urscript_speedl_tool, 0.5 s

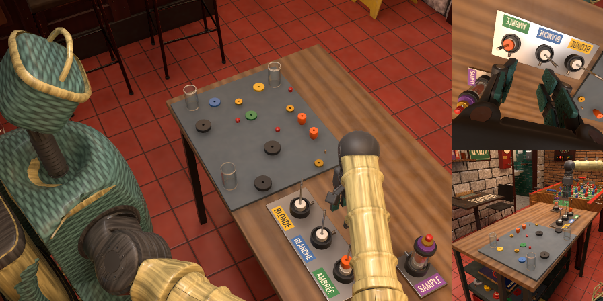R 221 1072 702, 0 100 0, -43 0 90, 46. Base. Camera 2124, -6 76 65, 100 7 0

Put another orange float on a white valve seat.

speedl(in_tool([-0.089, 0.219, 0.034, 0.00, 0.00, 0.00]), a=5)
rq_move(150)
set_base([0.000, 0.000, 0.000])
